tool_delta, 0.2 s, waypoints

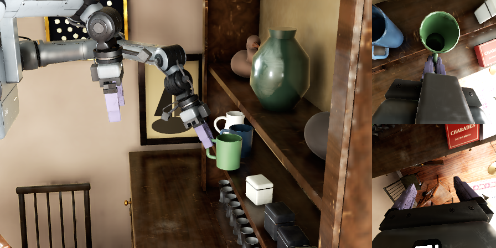R -170 362 1213, 8 99 9, 3 8 -100, 94. L 70 556 1494, 45 87 -19, -38 0 -92, 10. Base. Camera 873, 0 31 95, 100 0 0

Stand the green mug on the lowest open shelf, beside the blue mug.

R500500500 L530480517500501500491
